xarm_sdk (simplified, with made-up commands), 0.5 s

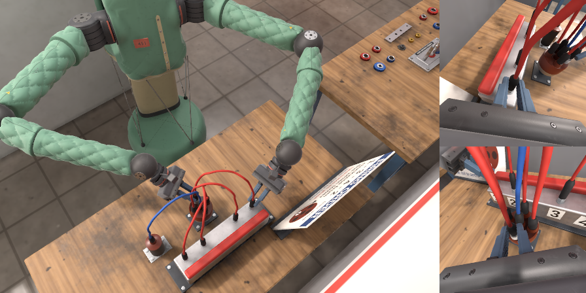R 884 -80 139, 50 60 -63, 77 -64 0, 17. L 982 109 138, 32 -72 -62, -92 -40 -1, 17. Base. Camera 1352 -178 1242, -48 20 -85, 39 92 0
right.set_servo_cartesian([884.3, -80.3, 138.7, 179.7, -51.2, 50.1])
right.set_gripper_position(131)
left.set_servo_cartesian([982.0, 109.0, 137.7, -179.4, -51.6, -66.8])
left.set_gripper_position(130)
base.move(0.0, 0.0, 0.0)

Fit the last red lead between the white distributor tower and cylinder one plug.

right.set_servo_cartesian([883.7, -81.3, 120.7, 179.9, -50.4, 50.1])
right.set_gripper_position(0)
left.set_servo_cartesian([981.5, 108.4, 118.0, -180.2, -50.9, -66.4])
left.set_gripper_position(62)
base.move(-0.1, 0.0, 0.0)
